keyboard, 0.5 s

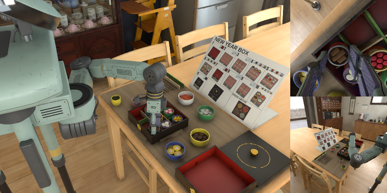R 15 749 784, -2 99 -14, 14 14 98, 45. Base. Camera 1523, -2 60 80, 100 3 0

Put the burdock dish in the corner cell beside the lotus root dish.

> f2 z15
